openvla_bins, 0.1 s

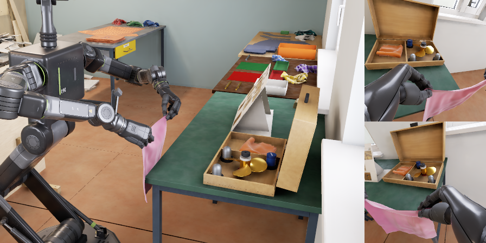R -133 63 1483, 14 41 90, 96 17 -23, 0, tips 19 44 126, 26 54 126, 8 51 126, -10 43 56, -22 42 51. L -64 -19 1699, -25 89 -37, -96 -17 23, 0, tips 18 -42 125, 25 -53 126, 7 -47 124, -10 -43 56, -22 -42 51. Base. Camera 1556, 2 -93 -36

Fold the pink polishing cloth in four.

132 131 128 128 127 131 1 128 128 128 128 128 128 128 128 128 128 128 128 128 128 128 132 131 128 129 127 130 1 128 128 128 128 128 128 128 128 128 128 128 128 128 128 128 128 128 128
